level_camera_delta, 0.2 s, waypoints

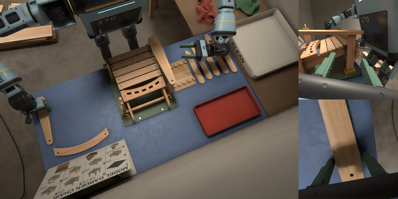R -569 1100 251, 0 100 0, -94 0 -35, 70. L 210 940 550, -100 2 -3, -3 19 98, 60. Base. Camera 1112, 3 96 28, 100 -3 0

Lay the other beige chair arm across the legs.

R500501500500500500460 B500500500
